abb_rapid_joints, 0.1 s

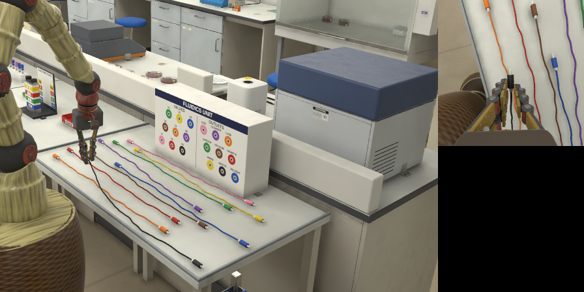R joints -24 -15 38 120 12 32 -64, 359 185 90, 4 14 -99, 98 -21 1, 12. Torso joints 131. Base. Camera -499 -1369 889, 63 67 -39, 74 -67 4
MoveAbsJ [-24.4,-15.3,37.8,120.1,12.4,32.4,-63.6], vmax, fine, tool0;
g_MoveTo 12.4;
Set_torso [131.2];
Set_base [0.0,0.0,0.0];

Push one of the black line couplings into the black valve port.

MoveAbsJ [-19.7,-11.5,36.6,116.6,10.0,32.0,-49.3], vmax, fine, tool0;
g_MoveTo 0.5;
Set_base [0.0,0.2,0.0];
